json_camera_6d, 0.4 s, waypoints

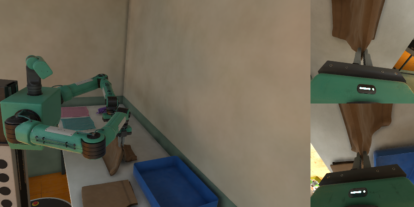R -213 257 1389, -11 94 32, 88 -6 47, 8. L -315 183 1570, -11 94 32, -89 5 -45, 8. Base. Camera 889, 11 -94 -32
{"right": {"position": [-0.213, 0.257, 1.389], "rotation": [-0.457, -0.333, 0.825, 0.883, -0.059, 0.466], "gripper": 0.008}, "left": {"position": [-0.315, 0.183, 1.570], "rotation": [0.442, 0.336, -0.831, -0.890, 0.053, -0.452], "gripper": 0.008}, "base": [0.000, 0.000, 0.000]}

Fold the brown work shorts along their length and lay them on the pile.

{"right": {"position": [-0.209, 0.215, 1.373], "rotation": [-0.437, -0.335, 0.835, 0.893, -0.050, 0.447], "gripper": 0.005}, "left": {"position": [-0.308, 0.141, 1.556], "rotation": [0.421, 0.343, -0.840, -0.899, 0.038, -0.436], "gripper": 0.007}, "base": [0.000, 0.000, 0.000]}
